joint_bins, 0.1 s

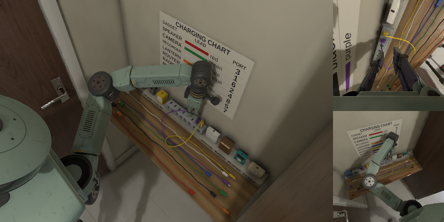R joints -42 113 74 90 74 105 14, 742 -49 178, 10 9 -99, -91 -39 -13, 24. Torso joints 610. Base. Camera 232 -410 960, 43 44 -79, 73 -69 1

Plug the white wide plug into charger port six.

114 128 124 134 124 124 102 51 128 128 128 128
